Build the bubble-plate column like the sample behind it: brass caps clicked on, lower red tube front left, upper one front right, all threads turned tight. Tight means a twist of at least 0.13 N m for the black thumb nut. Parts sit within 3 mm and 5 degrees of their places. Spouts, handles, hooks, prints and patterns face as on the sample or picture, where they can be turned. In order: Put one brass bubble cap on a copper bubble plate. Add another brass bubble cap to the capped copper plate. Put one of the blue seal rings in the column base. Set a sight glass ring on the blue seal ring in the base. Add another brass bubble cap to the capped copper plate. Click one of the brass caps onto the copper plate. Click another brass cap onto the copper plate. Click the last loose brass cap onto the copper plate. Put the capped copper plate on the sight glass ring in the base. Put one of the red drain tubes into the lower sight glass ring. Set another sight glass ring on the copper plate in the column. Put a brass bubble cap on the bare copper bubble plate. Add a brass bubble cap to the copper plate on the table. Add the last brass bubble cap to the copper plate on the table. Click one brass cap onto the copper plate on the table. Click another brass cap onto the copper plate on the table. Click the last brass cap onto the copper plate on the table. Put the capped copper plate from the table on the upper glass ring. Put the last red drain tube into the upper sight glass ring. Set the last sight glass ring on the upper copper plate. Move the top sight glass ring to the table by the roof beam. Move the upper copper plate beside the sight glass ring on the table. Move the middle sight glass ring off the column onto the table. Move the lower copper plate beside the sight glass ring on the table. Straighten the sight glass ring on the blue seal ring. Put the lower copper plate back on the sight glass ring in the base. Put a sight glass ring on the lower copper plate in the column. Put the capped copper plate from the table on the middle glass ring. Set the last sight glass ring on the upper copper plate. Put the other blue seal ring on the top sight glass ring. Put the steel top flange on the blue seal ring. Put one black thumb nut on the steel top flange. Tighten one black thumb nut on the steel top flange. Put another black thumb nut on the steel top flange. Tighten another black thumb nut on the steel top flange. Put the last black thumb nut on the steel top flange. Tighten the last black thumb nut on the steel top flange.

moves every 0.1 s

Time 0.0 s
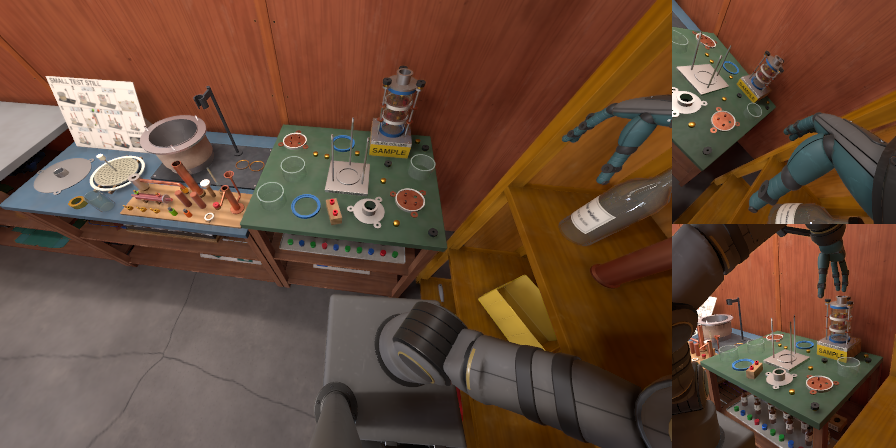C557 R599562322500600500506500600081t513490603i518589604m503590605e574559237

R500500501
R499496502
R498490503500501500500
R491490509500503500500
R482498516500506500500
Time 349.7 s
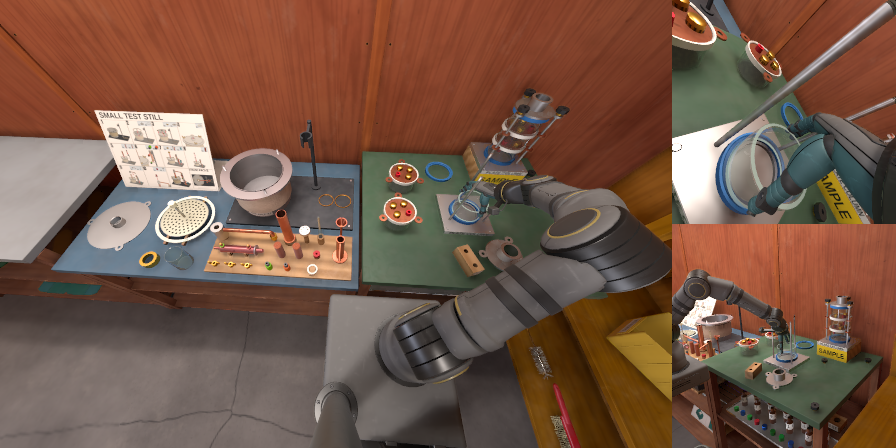C558 R613648365505600507472494596081t513486602i517592603m504591605e583564281

hold
hold
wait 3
R499500500500500501500
R499500500501500503500
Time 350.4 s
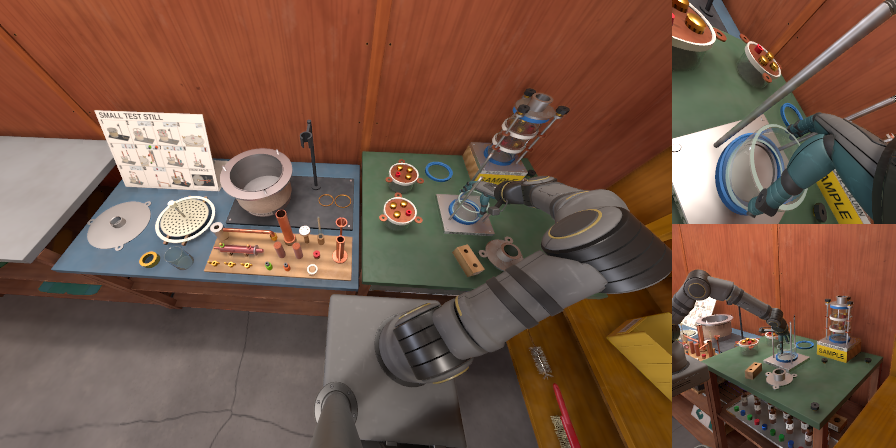C558 R613648365504600508472493596081t513486601i518592603m504590605e584564281

hold
R500501500501500502500
R500501500
R501501499
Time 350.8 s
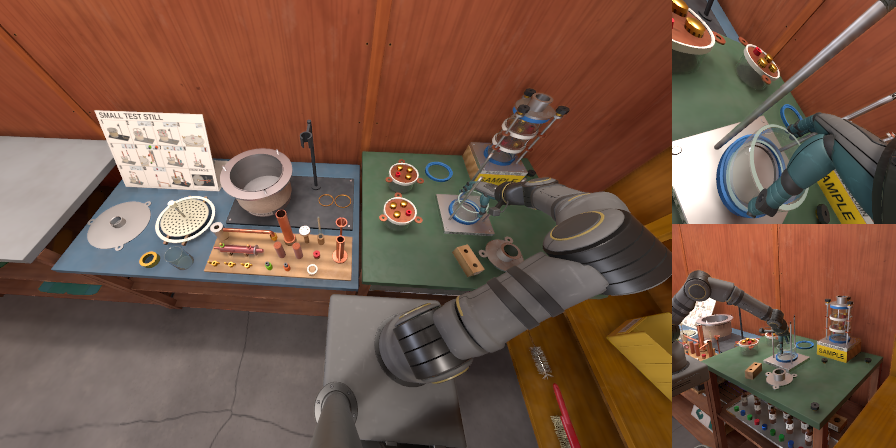C558 R613648365501600509472492596081t513486601i518592603m504590605e585565280

R502500499
R502500500
hold
hold
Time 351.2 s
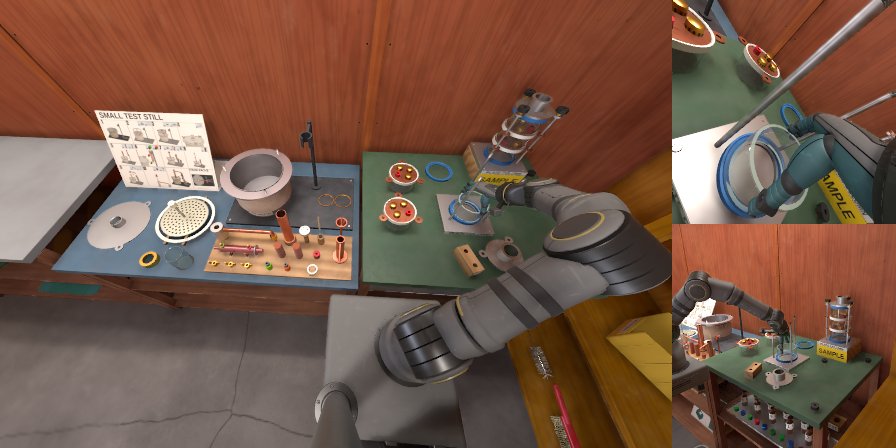C558 R614648365501600509472492596081t513486601i518592603m504590605e585565280

R500500502
R499500502
R498500502
R497499500
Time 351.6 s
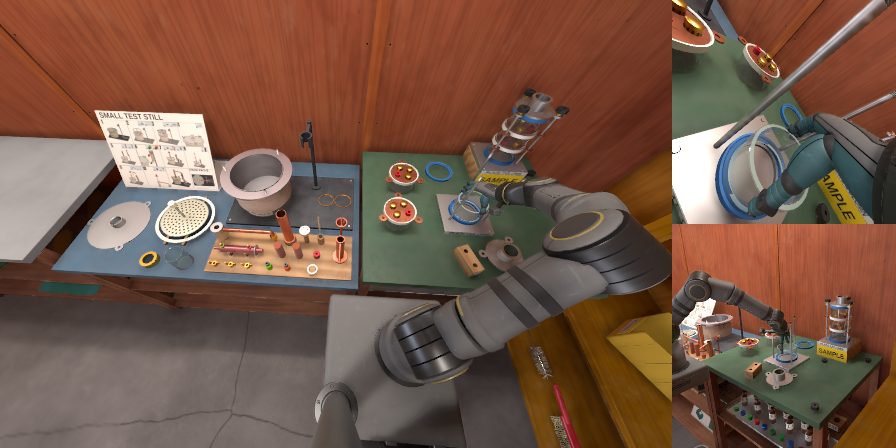C558 R613648366501600509473492596081t512486601i518592603m504590605e585566281

R498499500
hold
R501499500
R501498500
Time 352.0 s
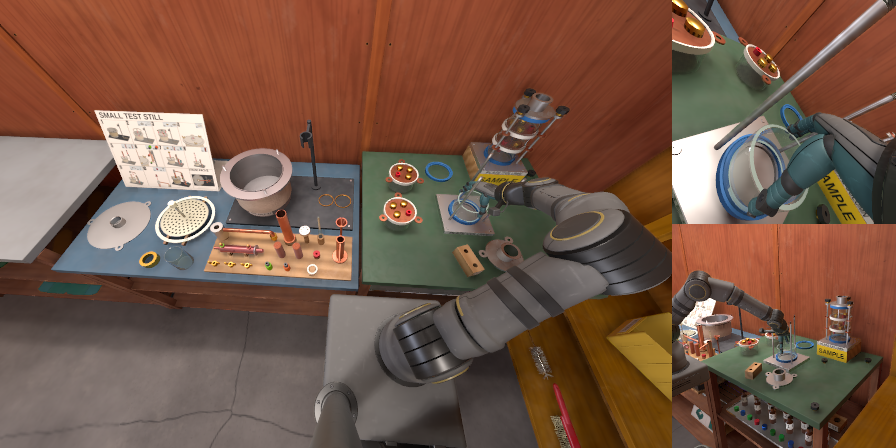C558 R613648366501600509472492596081t512486601i518592603m504590605e585565280

hold
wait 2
Rt500506502
hold
hold
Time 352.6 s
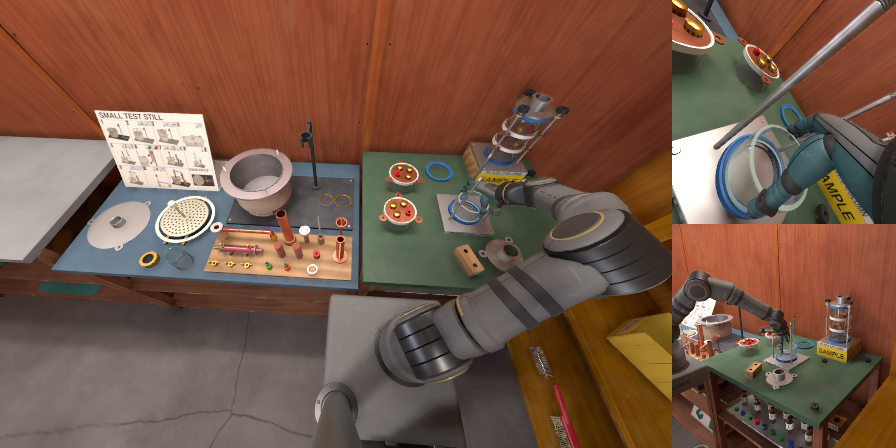C558 R613648365501600509472492596081t513485601i518591604m504589605e585565280

hold
R501499501
hold
hold
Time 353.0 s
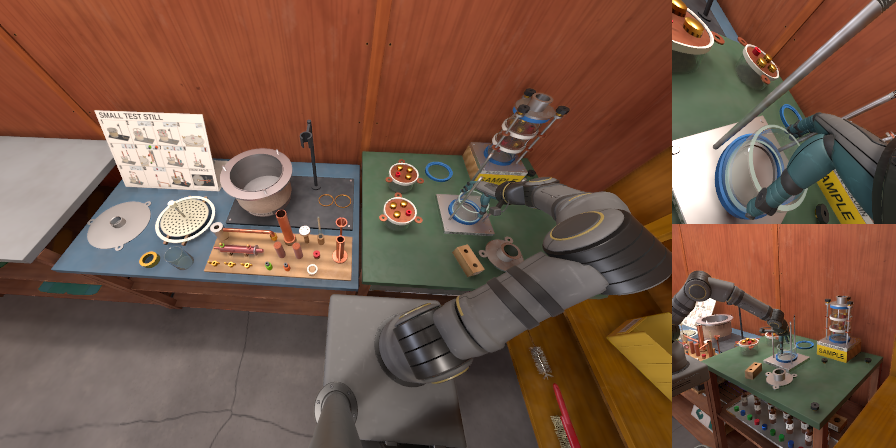C558 R613648366501600509472492596081t513484601i518591604m504589605e585565281

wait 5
Rt498507502i499491503
hold
R500499500
hold
hold
R499499500500500501500
R498500500
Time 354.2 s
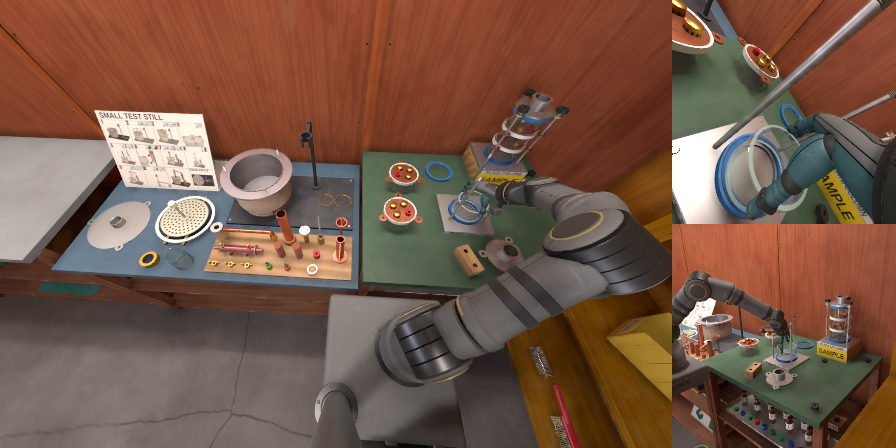C558 R613648366501600509472492596081t513484601i518591604m504590605e585565281

hold
hold
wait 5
Rt499504501i500496502m500497501
Rt501500500i500501500m500499500
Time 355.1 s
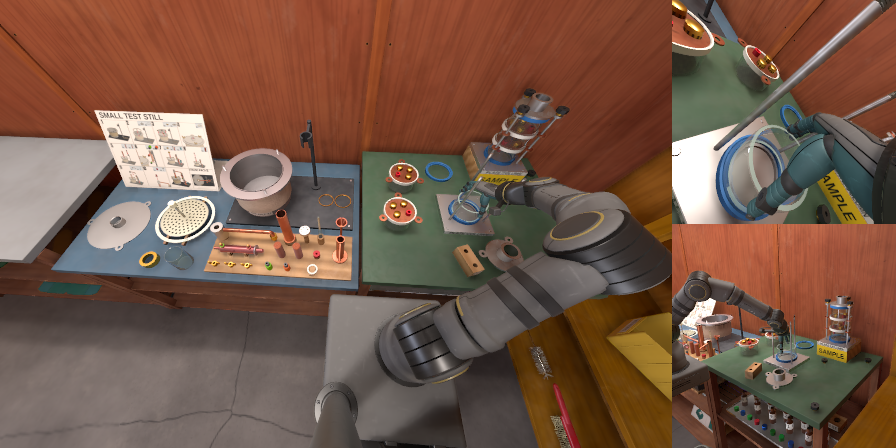C558 R613648366500600509473491596081t513484601i518591603m504590605e585565281

Rt500499499m500501499
Rt500498499i500502499m500502499
Rt500498499i500502499m500502499
Rt500497498i500504498m500503498
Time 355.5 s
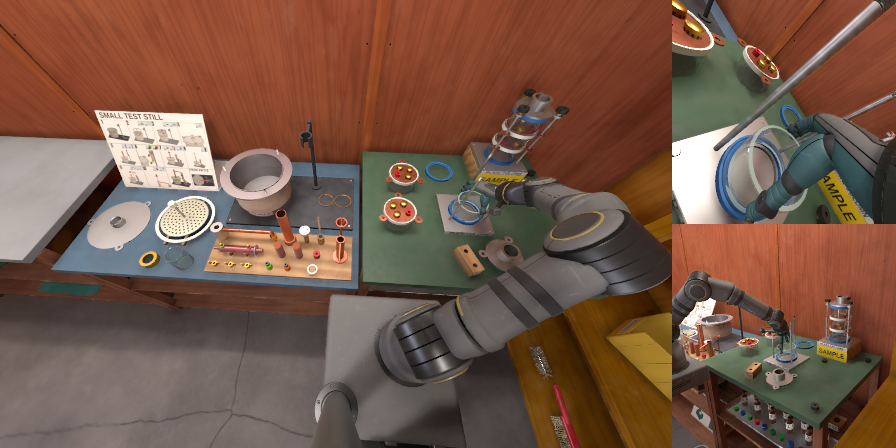C558 R613648366500600509473491596081t513482600i518592603m504592604e585565281

Rt500494496i500513492m500509494
Rt500494495i500513490m500510493
Rt498497497i500510492m500508495
Rt500500499i500502497
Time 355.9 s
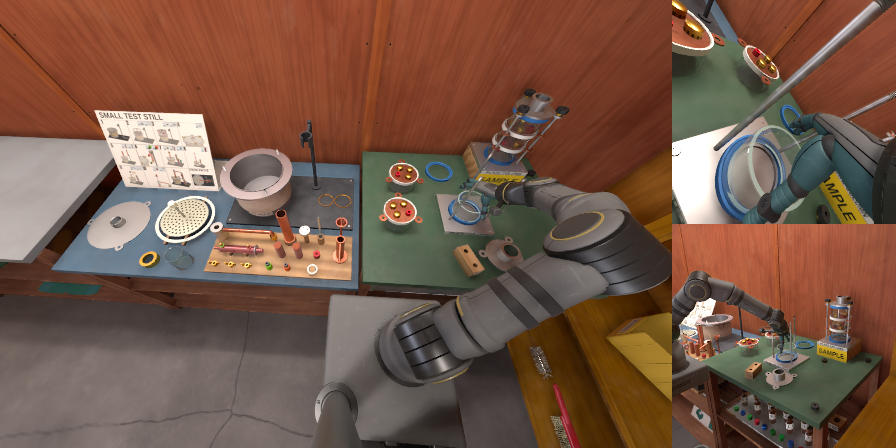C558 R613648366500600509473491596081t513476595i518602596m503601598e585565281

hold
Ri500499501
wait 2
R499497500
R499492500
R499486500
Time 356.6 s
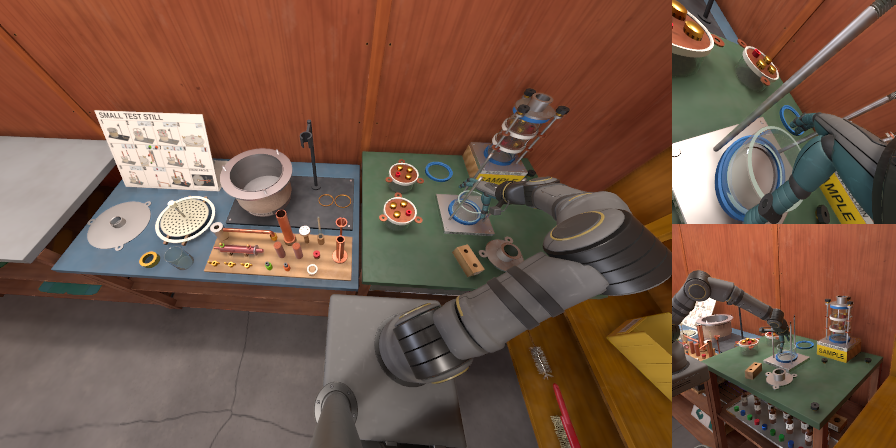C558 R613647366500600509473491596081t513477596i518602596m503602598e584565280

R500483501
R500483501
R500487501
R499491500
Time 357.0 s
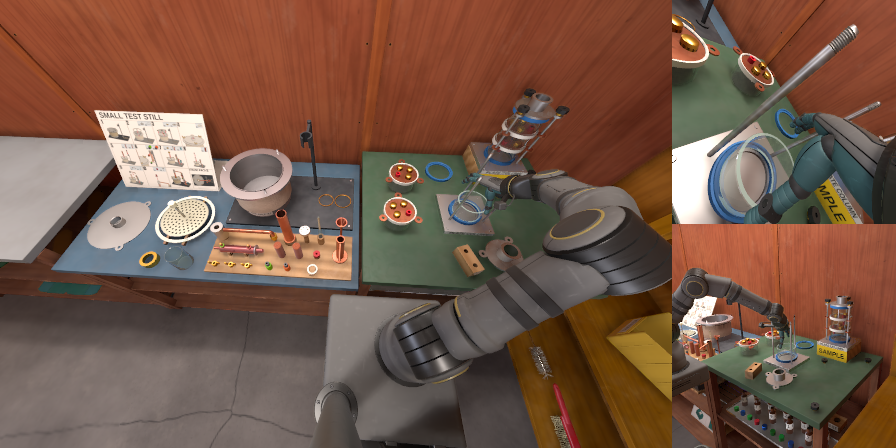C558 R613641366500600509473491596081t513477596i518602596m503602598e582563280

hold
hold
hold
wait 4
R501507500500500498500
